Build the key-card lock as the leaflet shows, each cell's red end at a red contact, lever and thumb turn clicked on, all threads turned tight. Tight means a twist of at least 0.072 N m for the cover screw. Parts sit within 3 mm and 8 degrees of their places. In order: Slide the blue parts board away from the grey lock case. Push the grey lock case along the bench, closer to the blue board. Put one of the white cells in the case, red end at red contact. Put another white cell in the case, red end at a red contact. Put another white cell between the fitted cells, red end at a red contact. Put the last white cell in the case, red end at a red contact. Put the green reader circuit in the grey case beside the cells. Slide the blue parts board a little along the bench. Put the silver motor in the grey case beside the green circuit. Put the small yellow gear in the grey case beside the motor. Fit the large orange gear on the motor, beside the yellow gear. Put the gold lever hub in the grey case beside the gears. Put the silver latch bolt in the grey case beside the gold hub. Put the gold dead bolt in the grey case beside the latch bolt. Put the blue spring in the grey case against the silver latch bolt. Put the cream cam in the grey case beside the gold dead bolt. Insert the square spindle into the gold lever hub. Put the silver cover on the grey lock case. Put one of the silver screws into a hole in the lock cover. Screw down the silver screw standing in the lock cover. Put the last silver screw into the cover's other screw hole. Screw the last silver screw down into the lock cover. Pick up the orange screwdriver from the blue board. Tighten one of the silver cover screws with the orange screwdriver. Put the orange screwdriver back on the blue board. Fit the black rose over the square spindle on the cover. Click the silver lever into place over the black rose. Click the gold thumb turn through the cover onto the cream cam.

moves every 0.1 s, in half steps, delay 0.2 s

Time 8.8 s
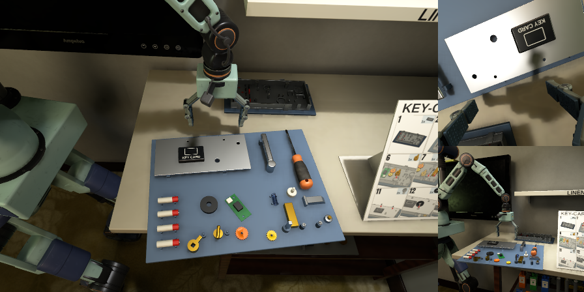C554 R503641371500600500400500500130e446509346

R419492519494470500500
R423498519496472500500e466476495
R460500510498486500500e495490478
Re515502469
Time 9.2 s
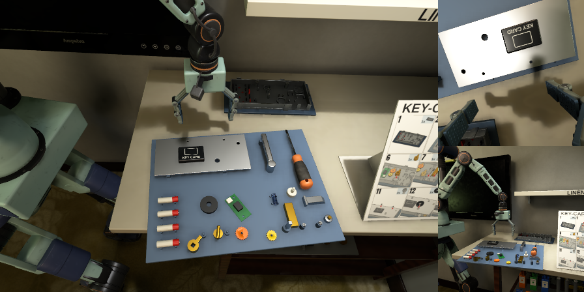C554 R493639373501600498401500487130e440504347

Re521506465
Re523506465
Re521506467
Re521508465
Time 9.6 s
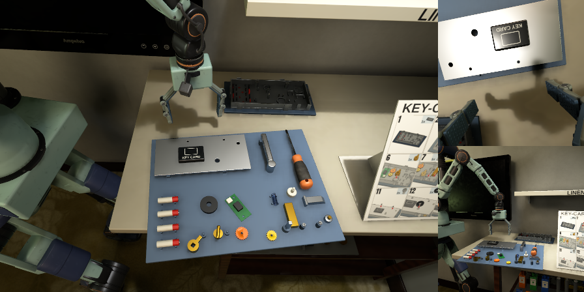C554 R488639374501600497402501481130e440503341

R476500507500490500460e505502476
R427500519496472498460e474484501
R387498527492460498460e451472522
R375498529492454496460e443470528
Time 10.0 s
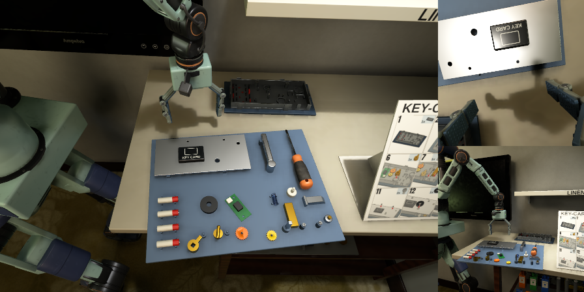C554 R486639375501600496402500478130e444504334

R377498529494454496460
R377498529494454498460
R377500529494454496460
R379500529494454496460
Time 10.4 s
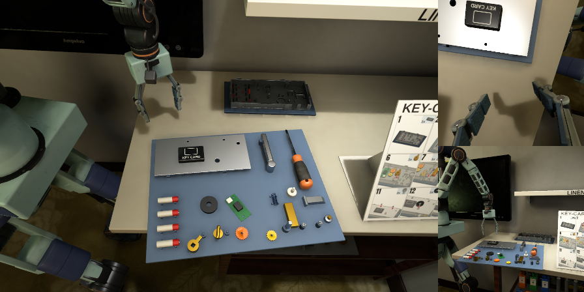C554 R461638381507599492415502447081e431498340

R377498529494454496460
R377500529494454496462
R381500527496456496500e469500531
R391500524498458496500e475502529
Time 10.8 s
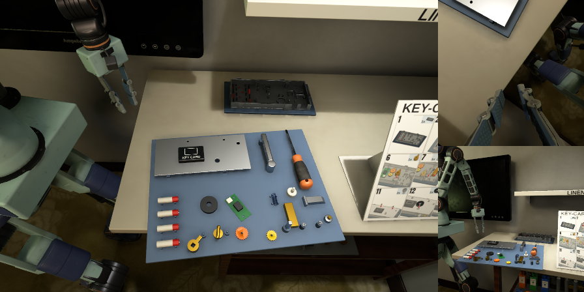C554 R434638388515599492439502421023e419495347

R397500514498456494500e471504529
R394500502498446492500
R412500494498448494500e473502519
R450500494498464496500e494504512
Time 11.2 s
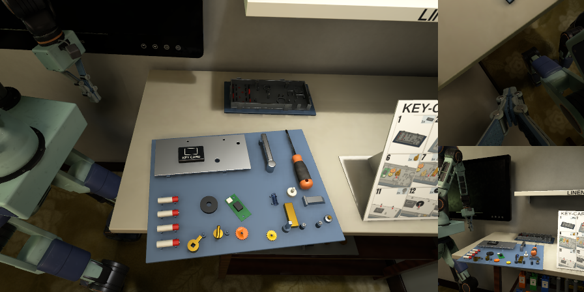C554 R409638393523597496470503405000e411495353

R500500498500482500500e508502498
R550500504
R590500508500500502500
R614502511
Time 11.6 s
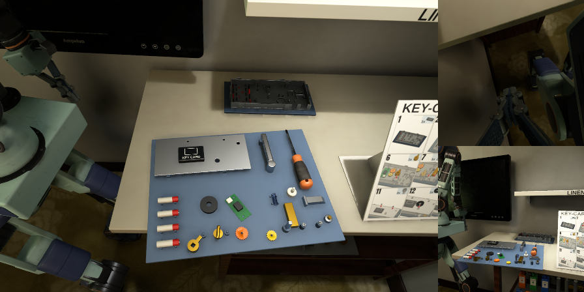C554 R397637392528596502499503400000e408495356

R626500511
R628498511
R628498511
R628500511
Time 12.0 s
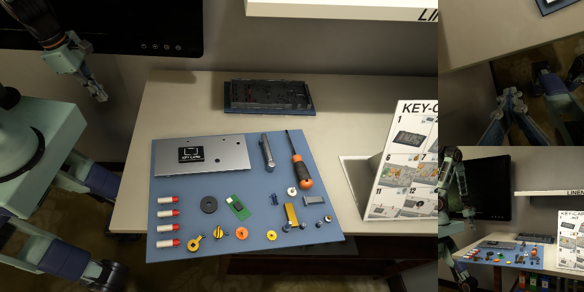C554 R421638394526596502499502400000e415494350

R628500513e555518484
R628498513502500496500e559522484
R630498511
R628498511
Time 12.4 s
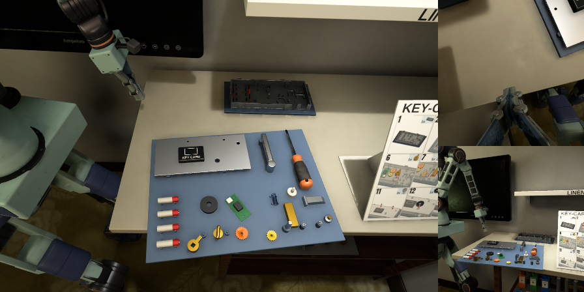C554 R448638396526597502499502400000e426497346

R630498511
R628500511
R628500511e565542487
R628500511e565546487
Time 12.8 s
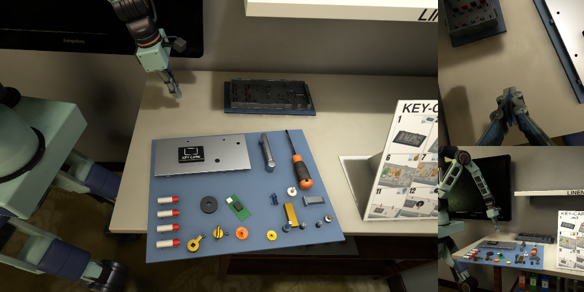C554 R477637398526596502499502400000e440503343

R618498511e556546490
R598500510e544540496
R578500509e534534499
R566500507e528528501
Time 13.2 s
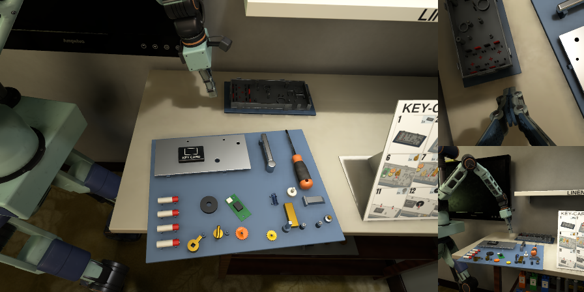C554 R504637400526597502499502400000e454513340

R548500506e520520501
R522500503e508510500
R504498502
hold
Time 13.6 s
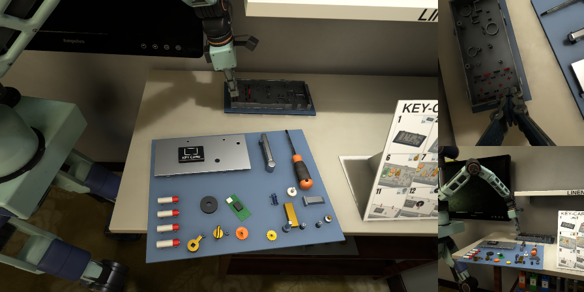C554 R519638401526596502499502400000e461520339

R500500500
R502506498
R506516496500500498500
R506524494
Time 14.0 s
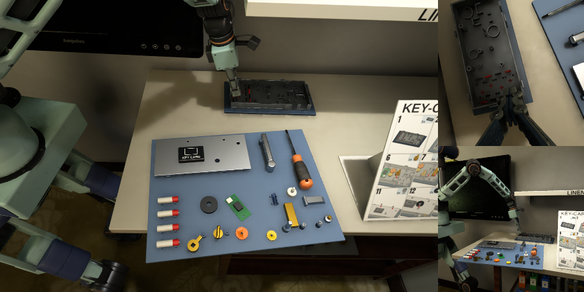C554 R519637402527596502499503400000e461520339

R502522496
R496514500
R486508499
R482506497
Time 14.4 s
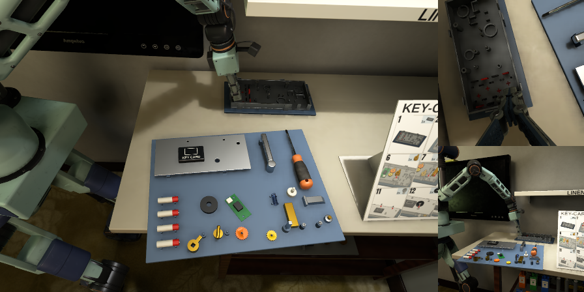C554 R520642401528596502499503400000e462522340

R476506497
R468508497
R458508496
R450508498
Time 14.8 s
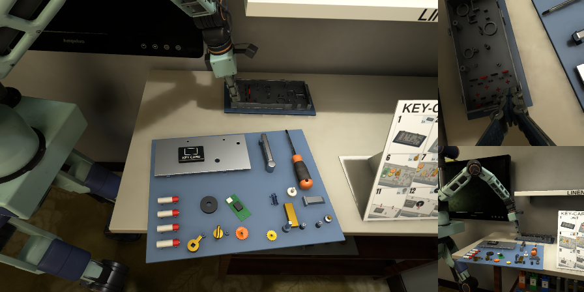C554 R519642401530595503499503400000e461521341

R448510500
R450510502
R444510502
R440510502e492492500
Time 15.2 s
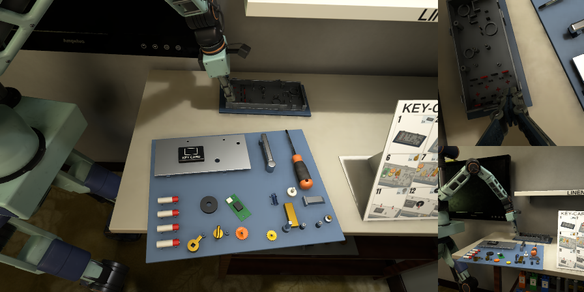C554 R515642400530595503498503400000e458518342

R440510502
R442510502
R442510500
R442510500
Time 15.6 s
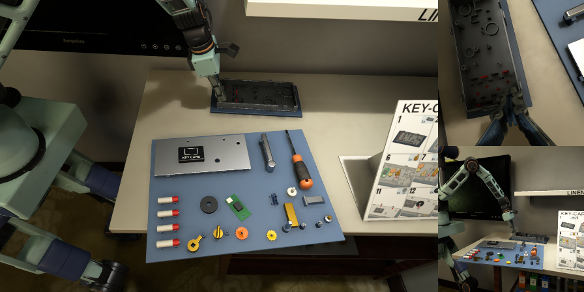C554 R507642400530595502498503400000e455515343

R446510500
R454510500
R464510499
R472510499
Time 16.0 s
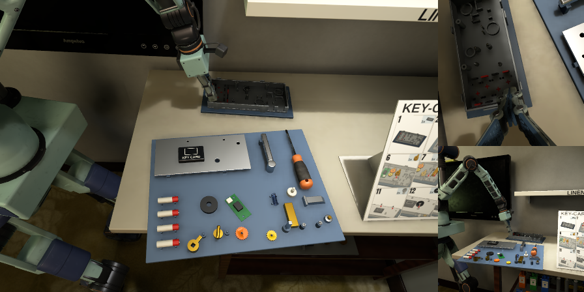C554 R500642400530595502498503400000e451512344

hold
hold
R484504501
R492500502498496508500
R500496502498498512500
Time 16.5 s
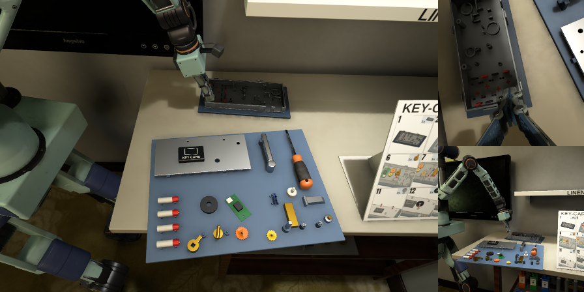C554 R498642400530595503498503400000e451512344

R506494502499504518500
R510498502499508528500
R510502502498510536500
R504506504499508530500
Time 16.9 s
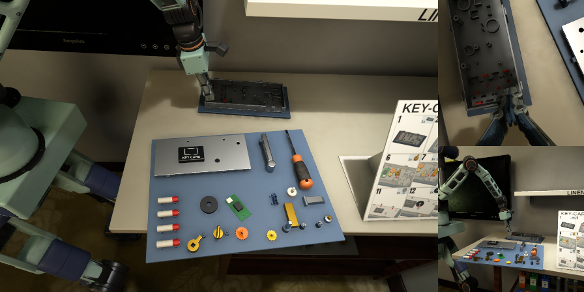C554 R499641401523597501497502400000e454514341

R500506502499504518500
R496506500500502508500
R492504498
R484502495
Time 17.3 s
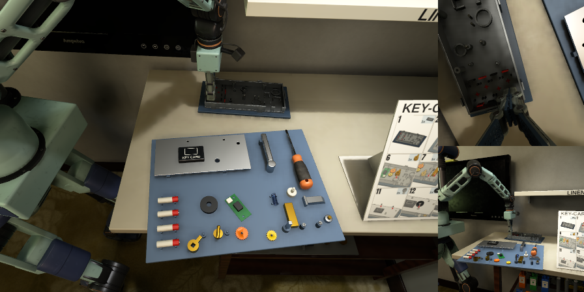C554 R500642401501600500491500400000e464523338

R478500495
R468500493
R460500490500502504500e496492492
R452500492
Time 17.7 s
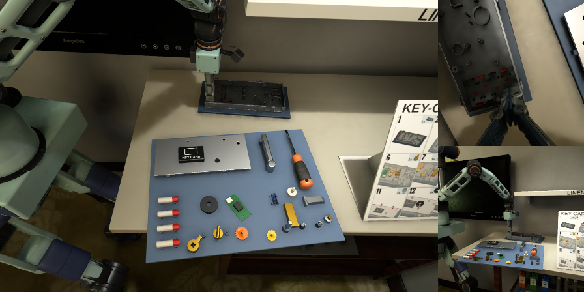C554 R499643401502600500490501400000e463522337

R442502494
R434502493496502508500
R428500491
R426500491
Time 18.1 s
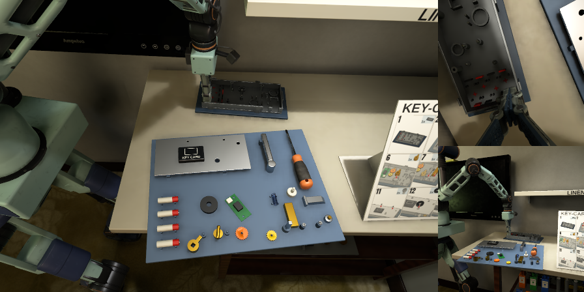C554 R496643400504600501490502401000e461520336

R424500489
R418502487498500508500
R419502485
R425500483
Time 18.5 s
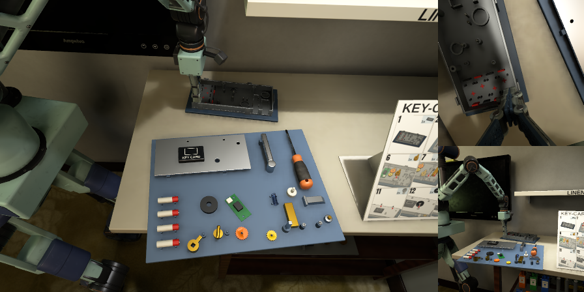C554 R488643398503600501488501401000e457516336

R423500481e482484493
R421502479498496506500
R425502477
R421500475
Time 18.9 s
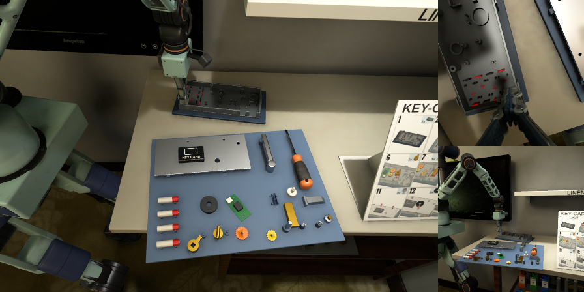C554 R477643396502600501488501401000e453512336

R421500471496494510500
R425502471
R425502469496494508500
R427502469496494508500
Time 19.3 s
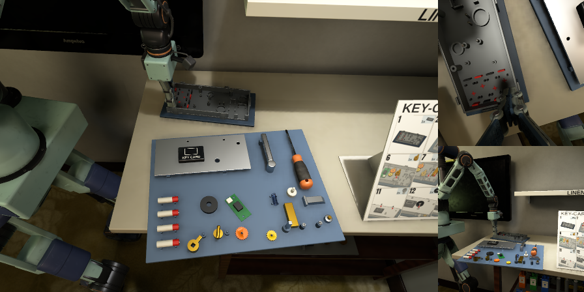C554 R468643393504600502489502401000e447507335

R429500467496494510500
R435504469
R441504470496494508500
R443504470
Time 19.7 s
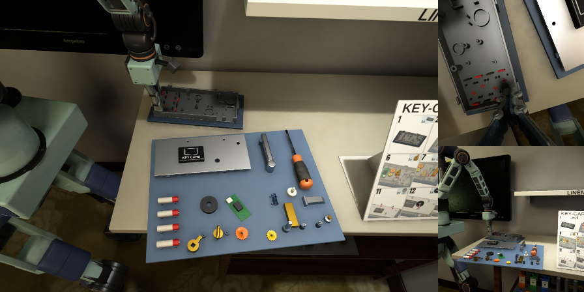C554 R459642388504600502492502400000e442503335

R445504472
R451502474496496508500
R455504474496496506500
R451504470
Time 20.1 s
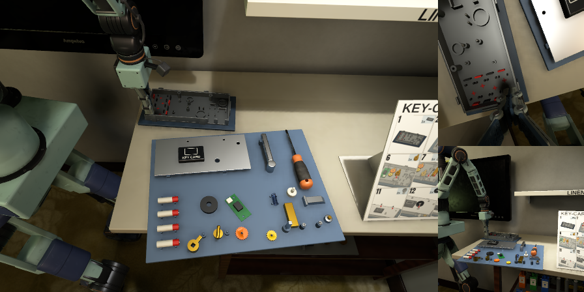C554 R453642385503600502494502400000e438501334

R449504470496496508500
R451504470496496506500e496496490
R451502470494496506500
R455502470494496506500
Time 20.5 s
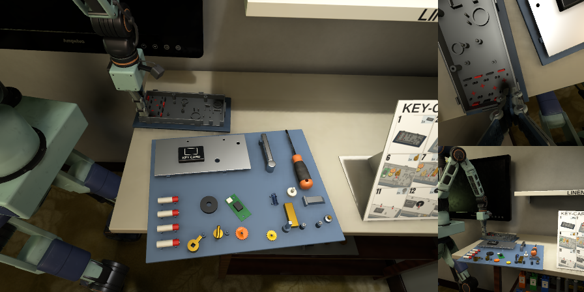C554 R449643382502600502495502400000e436499333

R459502472496496506500
R463504476
hold
hold
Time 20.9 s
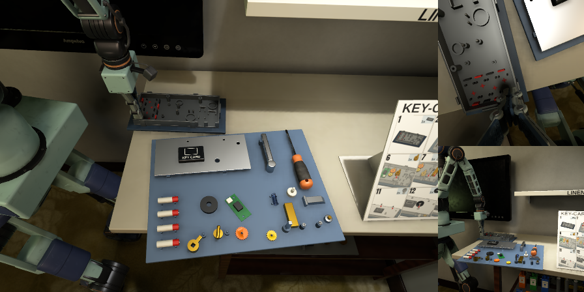C554 R446642380503600502497502400000e433498332

hold
hold
hold
hold
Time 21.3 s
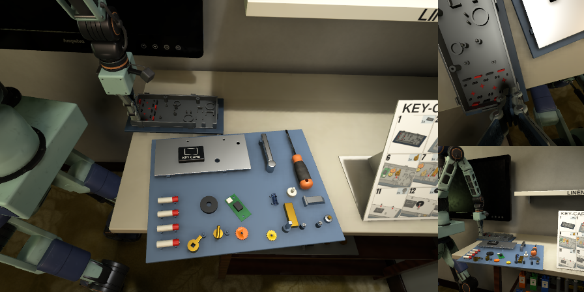C554 R444643379502600501498501400000e433498332

R494500498
R502498502
R504482506
R508468506
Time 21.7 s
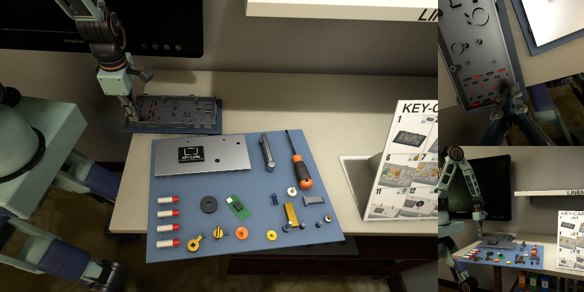C554 R443643378501600501498501400000e433498332

R504466502
R502472502
R502484500
hold
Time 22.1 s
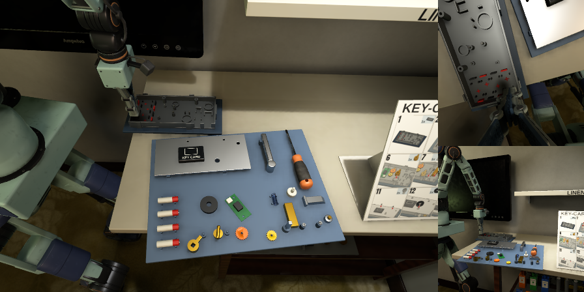C554 R444637379500600500498500400000e430496329

hold
hold
R506492490500500500521
R515486477500498500500
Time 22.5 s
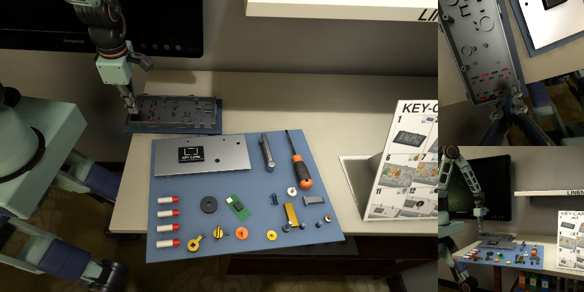C554 R444635379500600500498500400000e429496328

R532490449500496500500
R549498424500496500500
R558502406500496500500
R560502396498494500500e490502444
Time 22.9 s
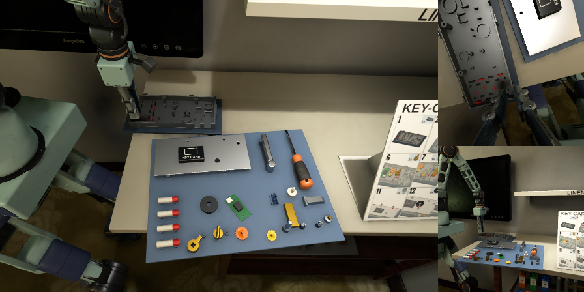C554 R448633373500600500500500400021e426494323

R556500392498494500500e490504442
R551500390498494498500e486504445
R543500388498494498500
R539502384498494498500
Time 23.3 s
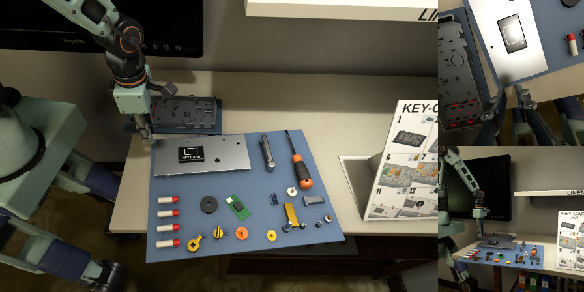C554 R460633351499600501504501400021e423495311

R537502383498494500500
R535500385498494500500
R532500397e486516451
R526504415496496498500e494516456
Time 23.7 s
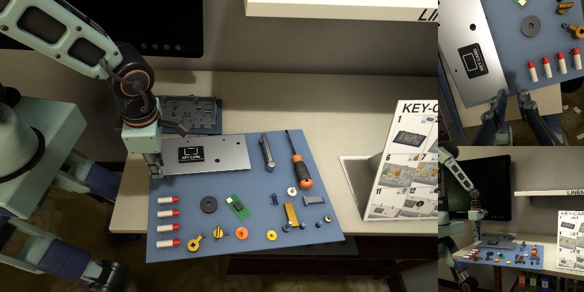C554 R469634326499600501508501400021e420497298

R518514445e507516470
R509522474e519514485
R504518492498500500500e514508495
Re506502502
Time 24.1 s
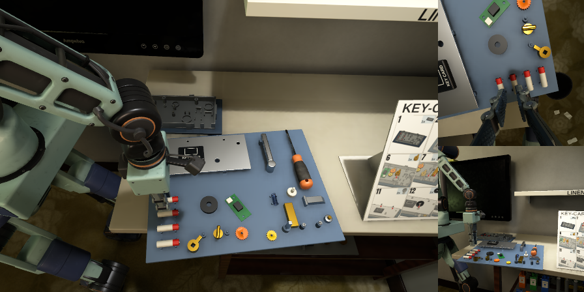C554 R474635307500600501511501401021e418501287

R500500500
hold
R500502500
R500518500
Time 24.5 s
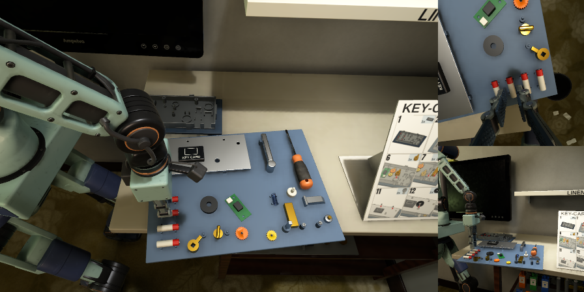C554 R475637306500600500511500401021e420502287

R500534500
R500538498
R500536500
R500526500
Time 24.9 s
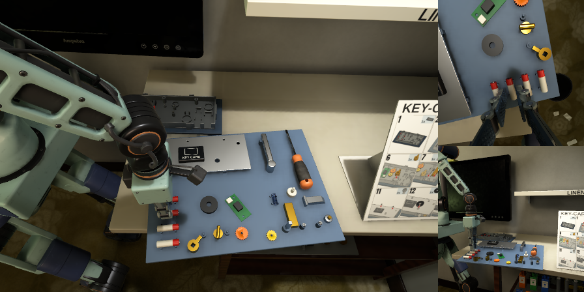C554 R475641306500600500511500401021e423503286

R500516500
hold
R500502500
hold
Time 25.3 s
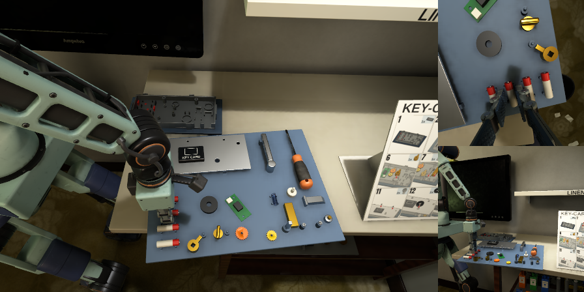C554 R475647306500600500511500401021e428506285

R500504500500500500489
hold
hold
hold
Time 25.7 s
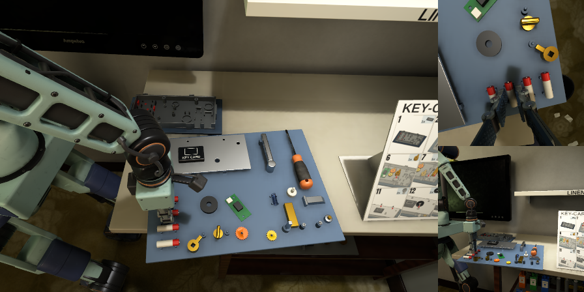C554 R475647306500600499511499401015e429506285

R500502500
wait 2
R500478500
R500458502
R493462520
R488480540500502500500
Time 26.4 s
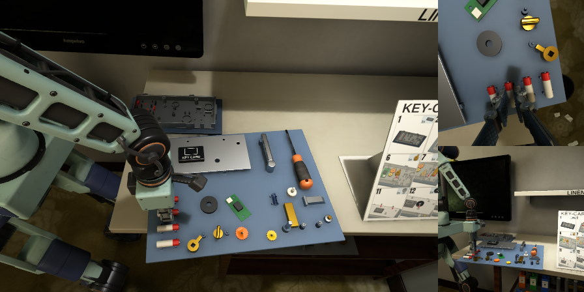C554 R475646306500600500511500401013e427505285

R479490569500504500500e503484534
R470492595502504500500
R466494607502504500500
R465494611502504502500
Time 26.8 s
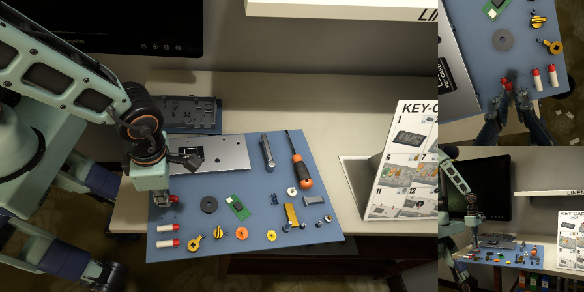C554 R472640315500600499510499400013e424501291

R465494613502504502500
R465494615502504502500e520496553
R465494613502506502500e524500549
R465494613e526502551
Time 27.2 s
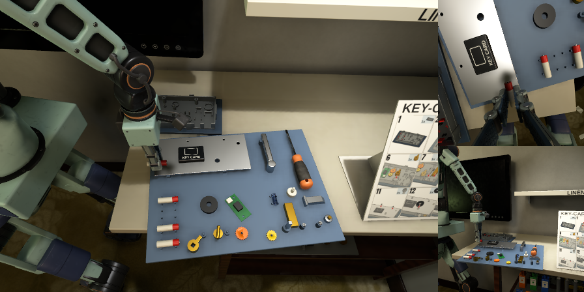C554 R465638339500600499506499400013e426497306

R465494613502504500500e528506553
R465494613502506500500
R465494611
R467494609502504502500
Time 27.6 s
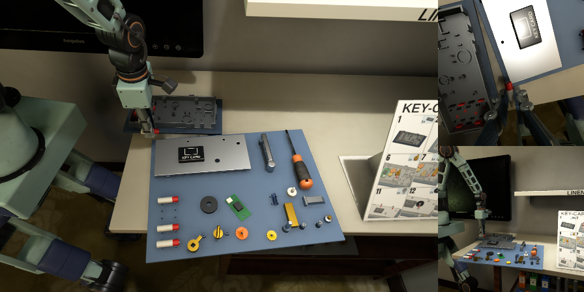C554 R457637364500600499503499400013e432497318

R474496589
R479502565502502500500
R489520536502502500500e525518529
R495534514e529522521
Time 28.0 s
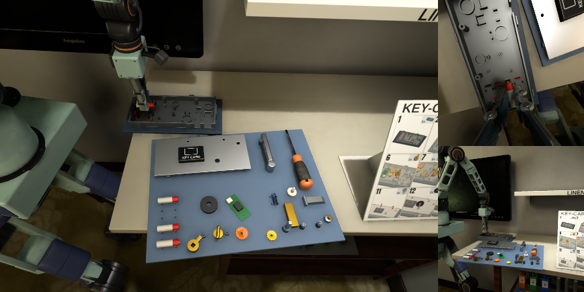C554 R451636387500600499500499400013e437500331

R500526502
R500508500
hold
hold
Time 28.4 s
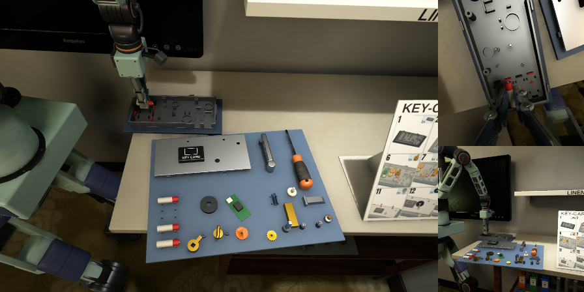C554 R449641392500600500499500400013e442503336

hold
R496506502498500500500
R494510502498502498500
R496508502
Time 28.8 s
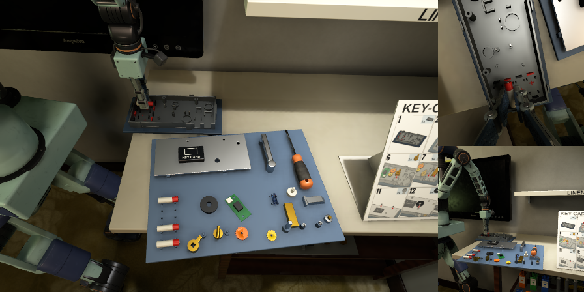C554 R449641392500600500499500400013e442503336

R498504500
R500510500
R500516500
R500512500
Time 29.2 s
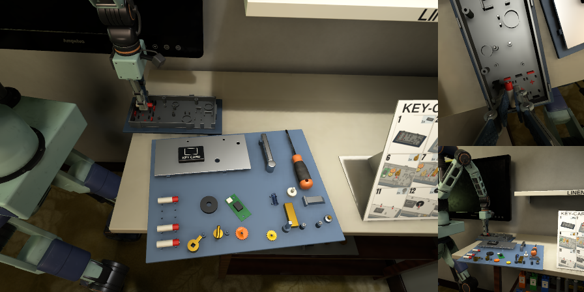C554 R448643392501600499498499400013e442504339

R500508500
hold
hold
hold
